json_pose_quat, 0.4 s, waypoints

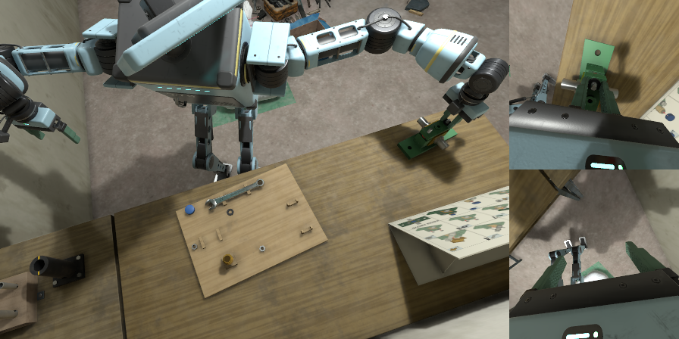R 353 -356 247, 0 0 -100, 0 -100 0, 110. L 68 832 101, 0 0 -100, 82 58 0, 23. Base. Camera 705 358 973, -40 -14 -91, -16 98 -8
{"right": {"position": [0.353, -0.356, 0.247], "rotation": [0.001, -1.000, 0.001, -0.002], "gripper": 0.110}, "left": {"position": [0.068, 0.832, 0.101], "rotation": [0.001, 0.459, 0.888, 0.002], "gripper": 0.023}, "base": [0.000, 0.000, 0.000]}

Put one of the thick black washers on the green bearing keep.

{"left": {"rotation": [0.002, 0.459, 0.888, 0.002], "gripper": 0.033}}
